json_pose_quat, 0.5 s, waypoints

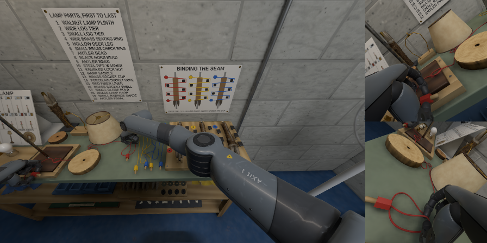R 587 287 745, 6 -1 -100, 21 98 0, 0, tips 17 36 107, 25 55 108, 6 44 72, -13 41 64. L 398 641 768, 28 1 -96, -96 -8 -28, 4, tips 17 -30 107, 25 -58 110, 6 -44 67, -13 -41 59. Base. Head 0 40. Camera 135 0 1285, 77 0 -64, 0 -100 0
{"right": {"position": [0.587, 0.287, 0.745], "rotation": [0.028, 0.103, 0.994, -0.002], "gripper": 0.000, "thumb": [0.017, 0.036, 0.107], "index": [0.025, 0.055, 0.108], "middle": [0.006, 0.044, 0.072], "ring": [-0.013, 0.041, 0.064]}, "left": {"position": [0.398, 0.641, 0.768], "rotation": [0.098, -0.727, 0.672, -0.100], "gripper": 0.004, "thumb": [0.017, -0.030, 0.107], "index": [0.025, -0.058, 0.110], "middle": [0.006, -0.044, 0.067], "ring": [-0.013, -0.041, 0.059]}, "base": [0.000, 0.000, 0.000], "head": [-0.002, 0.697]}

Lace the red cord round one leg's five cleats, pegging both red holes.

{"right": {"position": [0.585, 0.287, 0.755], "rotation": [0.028, 0.112, 0.993, 0.002], "gripper": 0.004, "thumb": [0.017, 0.033, 0.108], "index": [0.025, 0.062, 0.109], "middle": [0.006, 0.044, 0.074], "ring": [-0.013, 0.040, 0.067]}, "left": {"position": [0.408, 0.621, 0.818], "rotation": [0.076, -0.646, 0.756, -0.069], "gripper": 0.000, "thumb": [0.018, -0.033, 0.106], "index": [0.025, -0.054, 0.107], "middle": [0.006, -0.044, 0.066], "ring": [-0.013, -0.040, 0.060]}}
